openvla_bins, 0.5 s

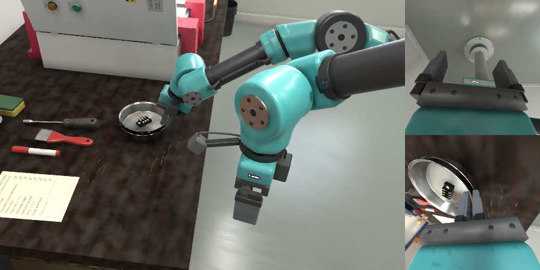R -109 -47 1148, -40 66 64, 90 42 14, 6. L 85 97 645, -6 76 65, 30 -61 74, 94. Camera 772, 6 -76 -65

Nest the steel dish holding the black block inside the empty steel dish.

128 128 128 128 130 127 71 128 128 128 128 128 128 255
